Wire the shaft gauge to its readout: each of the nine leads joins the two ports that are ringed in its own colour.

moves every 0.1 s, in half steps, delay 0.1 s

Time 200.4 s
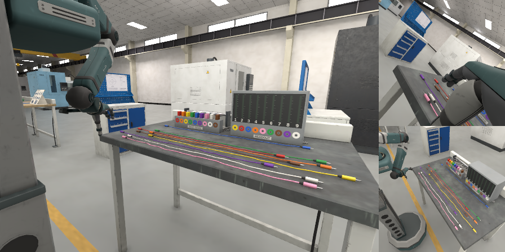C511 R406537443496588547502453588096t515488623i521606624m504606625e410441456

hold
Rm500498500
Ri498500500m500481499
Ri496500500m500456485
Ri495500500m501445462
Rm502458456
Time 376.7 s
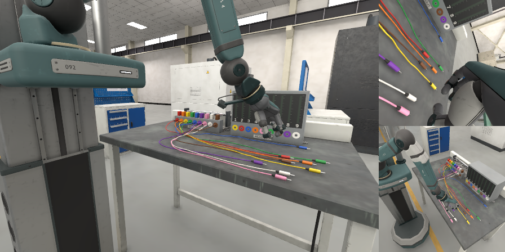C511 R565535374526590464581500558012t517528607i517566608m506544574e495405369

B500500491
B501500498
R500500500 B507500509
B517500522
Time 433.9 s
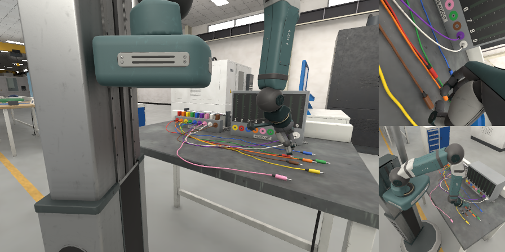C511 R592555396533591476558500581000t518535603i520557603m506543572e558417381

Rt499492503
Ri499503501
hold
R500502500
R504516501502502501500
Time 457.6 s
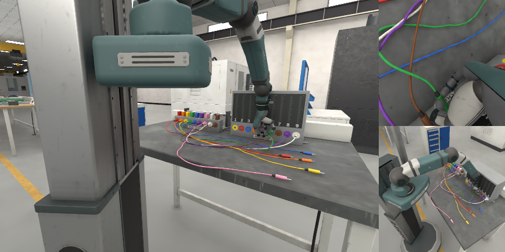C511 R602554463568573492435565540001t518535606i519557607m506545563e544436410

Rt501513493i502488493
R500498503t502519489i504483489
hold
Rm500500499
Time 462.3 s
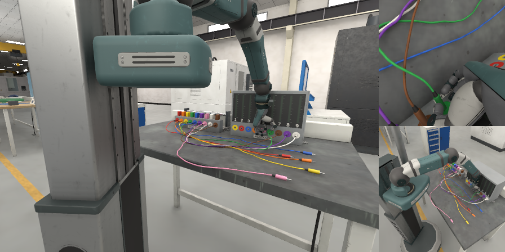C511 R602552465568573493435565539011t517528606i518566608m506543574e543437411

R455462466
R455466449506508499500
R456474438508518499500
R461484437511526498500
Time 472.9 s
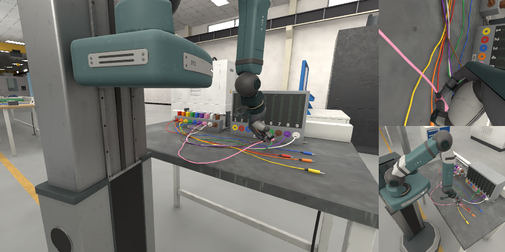C511 R574545404560576473499534594002t517535606i518557608m507545562e540406387

R506498565486470500500t501506497i502493496
R506500565485468497500t501508496
R506500565485468497500i502492495
R508498566484468499500t501509495i501491494
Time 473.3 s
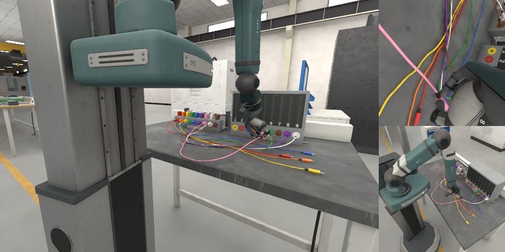C511 R576545418567572480477545586001t517535606i519557608m507545562e536406392

R508498566485468497500i501490494
R506498568487470498500t501510495
R508500569487470498500
R511504571485468497500
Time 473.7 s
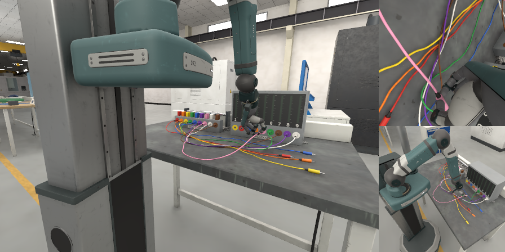C511 R578545433572569488459555573001t517535606i519557608m507545562e533409398

R518510576485468497500
R525516576487472498500
R533526574488476499500
R541530567491482499500
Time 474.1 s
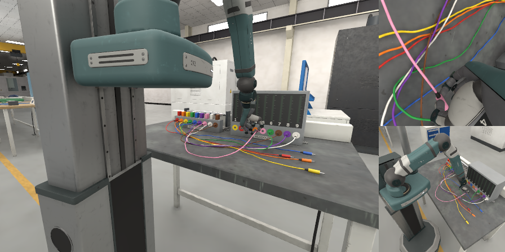C511 R582547450574567498445563555001t517535606i519557608m507545562e532416403

R539526556496488499500
R533518547498492499500
R524508536
R516504526
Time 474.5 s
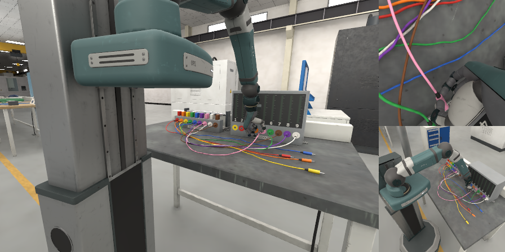C511 R591553463575566502440566545001t517535606i519557608m507545562e534429408

R508502513t501508496i501491494
Rt500505498i500494496
Rt500504499i500495497
hold
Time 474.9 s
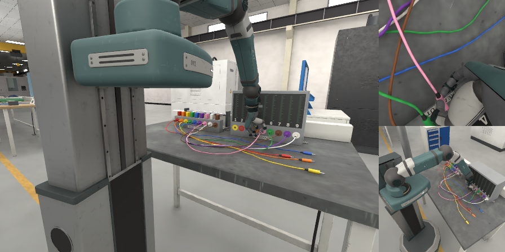C511 R593553466575566503440566545001t517535606i519557608m507545562e535433409

hold
R500498503499502502500
R501498506500506503500
R502500504
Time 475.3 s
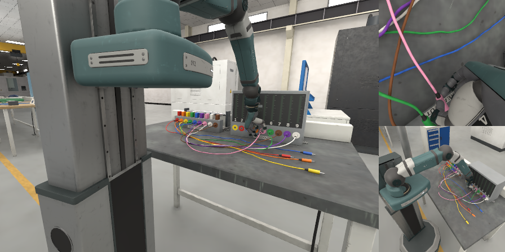C511 R593553467575567502440566545002t517535607i518557608m507545562e535433409

R502500504
R504498505
R504498505
R502500504
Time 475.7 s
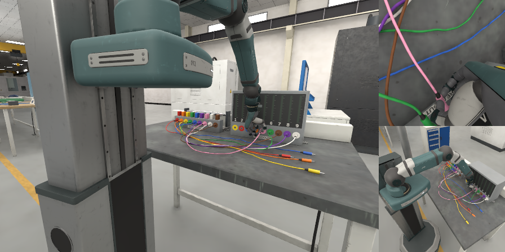C511 R594553468574567501440565547002t517535607i518557608m507545562e535434409

R502500504
hold
hold
R502498501t501507497i502493496m500499501
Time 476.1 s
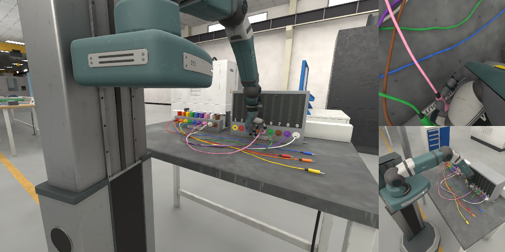C511 R594553468574567501440565547002t517535607i518557608m507545562e535435409

Rt502513493i503488492m500499502
Rt503520488i504482487
Rt503523485i505479484
Rt503526482i506477481m500500499
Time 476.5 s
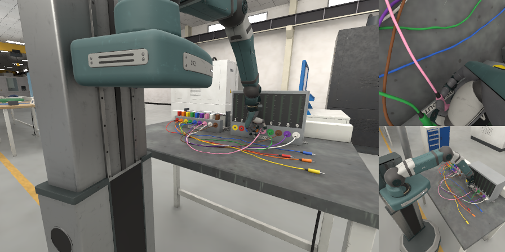C511 R594553468574567501440565547001t518535607i518557608m507544564e535435409

hold
R503498502m500501499
R505498503
R505498506
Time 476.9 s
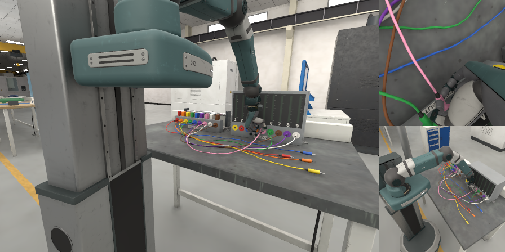C511 R594553469574567501440565547001t518535607i518557608m507545563e535435409

R507498507500500500500
R507498507
R507498505
hold
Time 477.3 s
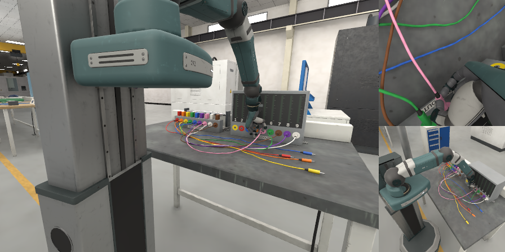C511 R595553469574567501440565547001t518535607i519557608m507545563e535436409

hold
hold
hold
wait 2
R505498506
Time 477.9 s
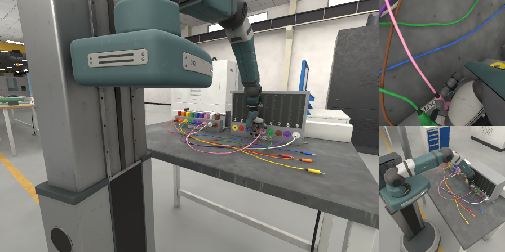C511 R595553470574567501440565547001t518535607i519557608m507545563e535436409

R508498510
R509496511
R512494514
R516494516
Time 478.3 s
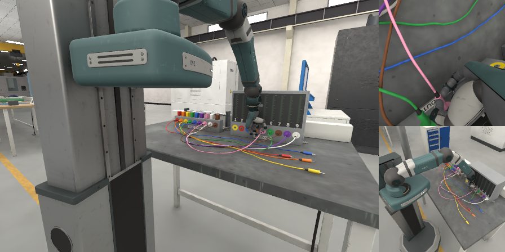C511 R595553470574567501440565546001t519535607i519557607m507545563e535437409

R516496516
R515492513t502526481i505477484
R517490514
R518492513
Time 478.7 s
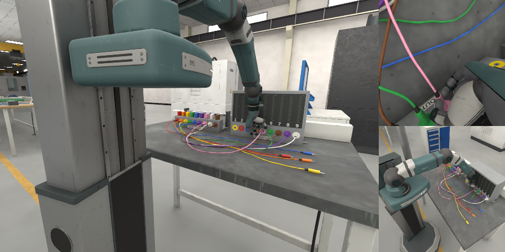C511 R596553471574568501440565546001t519535607i519557607m507545563e535439410

R519494511
R518498513
R516500516
R513498516
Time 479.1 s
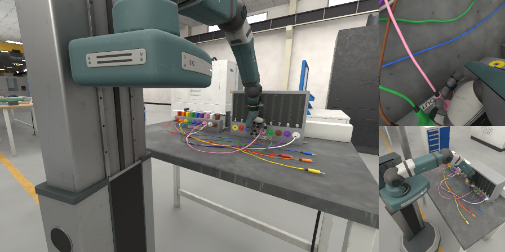C511 R596553471574567501440565546001t520536607i519557607m507545563e535439410

R511496515t501520486i504482488
R507498507t500507496i501493497
R504498501t499499500i500501500
R503500500t499497500i500503500
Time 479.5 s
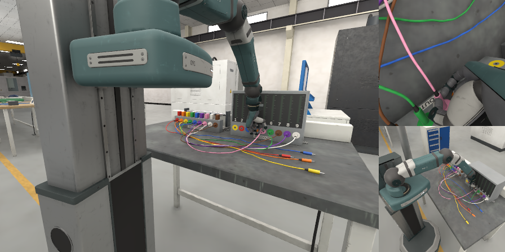C511 R596553471574567501440565546001t521535607i519557608m507545563e535439410

R502500497t500494502i500505500
R499502494t498492501i499508500m500499505
Rt498494500i499506500m500498507
R498500499t498498498i499503500m500498507
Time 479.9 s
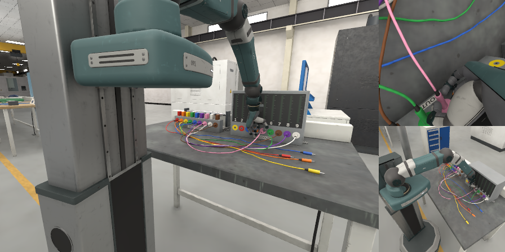C511 R596553471574567501440565547011t520529608i518564608m507545566e535438409

Rm500500506
Rt499501499m500500504
Rm500500503
R497498498
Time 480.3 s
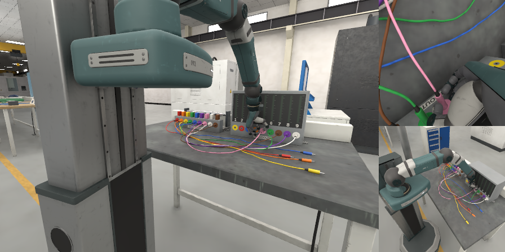C511 R596553471574567501440565547011t518528606i518566608m507543573e535438409

R483488496500498500500
R471476492
R462466481500498500500
R458464469
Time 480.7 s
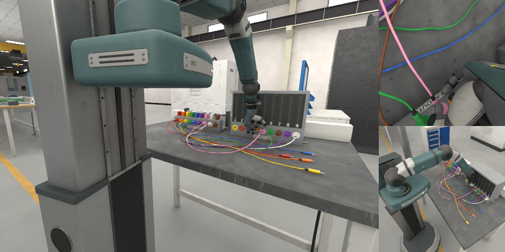C511 R592550470574567502440565546011t518528606i518566608m507543574e534433409

R464466450503506500500
R471472436507514500500
R489484436512522501500
R507496441514528500500
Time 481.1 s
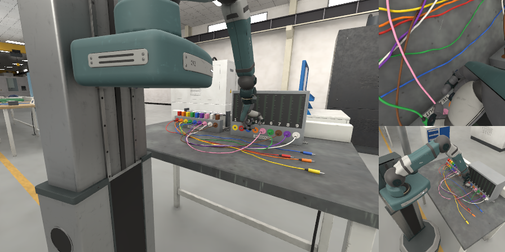C511 R584543458574567500443563553011t518528606i518566608m507543574e531418406

R517504448517532500500
R520506450517532500500
R519508452517530500500
R520506450518530498500
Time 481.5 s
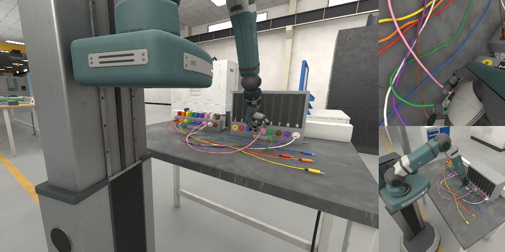C511 R588544447573568491458555572011t518528606i518566608m507543574e534414401

R522506452518530498500
R520506453519530501500
R519506452519530501500
R519506452520530499500
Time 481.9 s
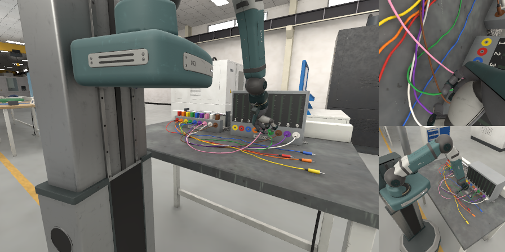C511 R592545436570569484477543587011t518528606i518566608m507543574e538414397

R520506450520530499500
R520506450520528499500
R520506450520528499500
R518508449520528499500
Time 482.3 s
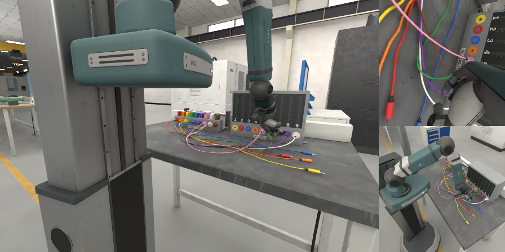C511 R596547426566572479498529596011t518528606i518566608m507543574e542414392

R518510449521528498500
R519512448521528498500
R522514447518528498500
R522520444518526498500
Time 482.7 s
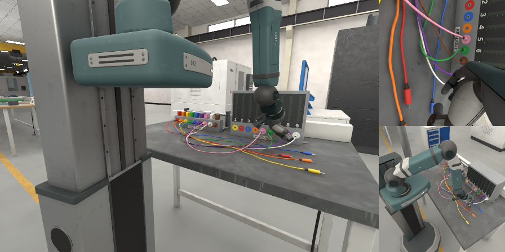C511 R600549415562575477519514597011t518528606i518566608m507543574e547417387

R521524446516524499500
R520524450514520498500
R515520461509516497500
R509516472506510499500
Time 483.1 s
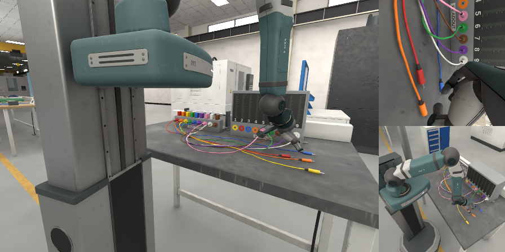C511 R604554404559577476536502593011t518528606i518566608m507543574e553423382

R506508485503506500500
hold
hold
hold
R510512500
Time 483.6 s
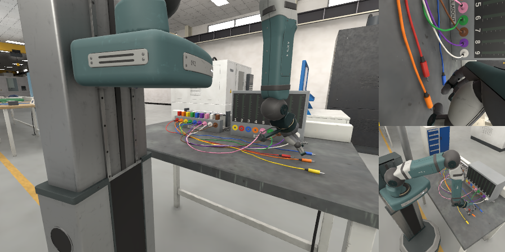C511 R605556401558578475539500592011t518528606i518566608m507543574e555425380

R517526500500502500500
R517532500
R512532501
R504526501
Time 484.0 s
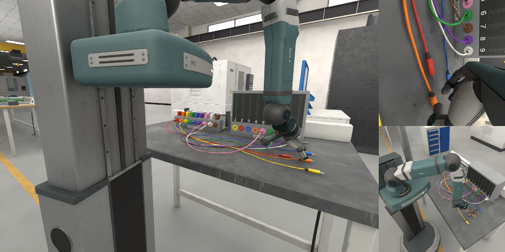C511 R608561401558578474540500592011t518528606i518566608m507543574e556430380

R500518500t500505500i500495500
R500510500
hold
R498506499i500496500
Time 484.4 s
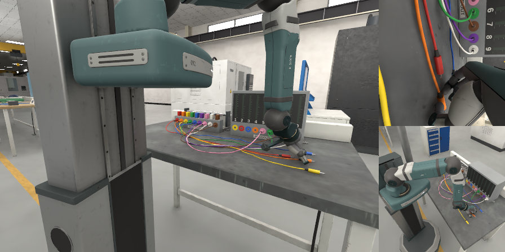C511 R609564401558577475540500592007t517531606i518563607m507543574e557434381

Ri500496501
Rt500501501i500496501
Rt500502501i500496501
Rt500503500i500495500
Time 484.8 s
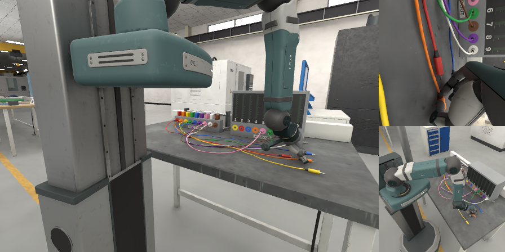C511 R609564402558577475540500592003t517534606i518560608m507543574e557434381

R498508496t501502500i501495500
Rt501501499i500498499
Rt501504497i501495497m500500498
R498508496500502503500t502508495i502492495m500500497
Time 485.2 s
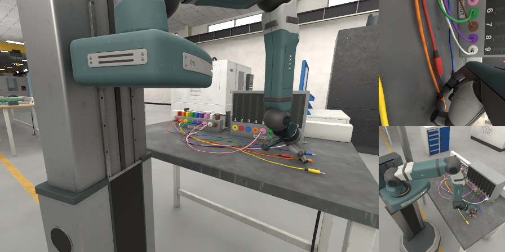C511 R609564402558577475540500592001t517535607i518558608m507543574e557434381

R498506496503504507500m500500497
R498506496505508511500t502509496i502491496m500500497
R498506496507512515500m500500497
R498506496510516517500m500500497
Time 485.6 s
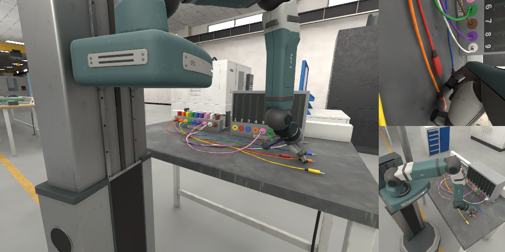C511 R609564401554580475544499590001t517535606i519558607m507543570e557433380

R498506496511518520500m500500497
R498506496509516518500
R498498496507514515500m500500497
R498490496506510512500
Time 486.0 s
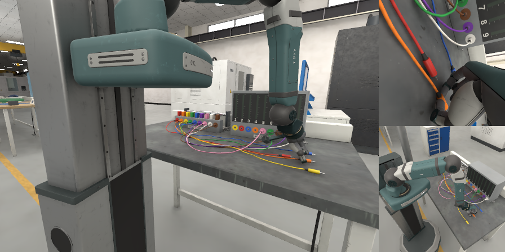C511 R609564401540588475554499584000t518535606i520558607m507543567e557431379

R500478497503506507500t501507496i500493496m500500497
R500472500t500504498i499496498m500501498
R500482500
R500494500i501497499m500501499
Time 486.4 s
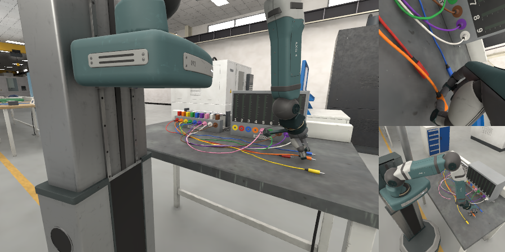C511 R608561401534591476559500581001t518535606i518557607m507544564e556426379

Rm500501499
hold
Ri501496498
hold
